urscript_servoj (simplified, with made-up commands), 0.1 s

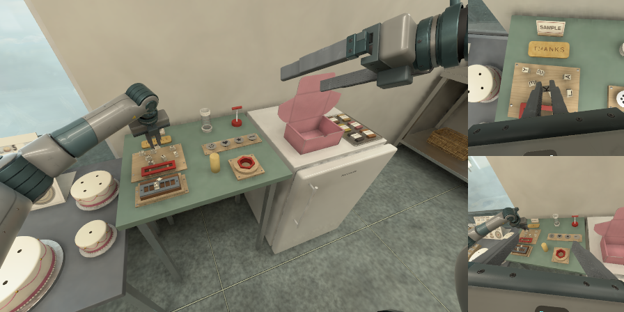R joints 76 61 -20 141 -92 88 66, 496 -239 432, 73 47 -50, 32 -88 -36, 128. L joints 76 25 -70 79 -128 93 71, 798 196 90, 37 15 -92, 40 -92 1, 18. Torso joints 695. Base. Camera 138 -16 576, 73 -13 -67, -18 -98 0
right: servoj([1.3185, 1.0655, -0.3559, 2.4553, -1.6088, 1.5314, 1.1606])
right: rq_move(0)
left: servoj([1.3321, 0.4364, -1.2288, 1.3765, -2.2274, 1.6242, 1.2423])
left: rq_move(219)
set_torso([0.695])
set_base([0.000, 0.000, 0.0000])

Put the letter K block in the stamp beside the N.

left: servoj([1.3249, 0.4295, -1.2173, 1.4471, -2.2418, 1.7621, 1.4815])
left: rq_move(226)
set_base([0.000, 0.000, -0.0001])
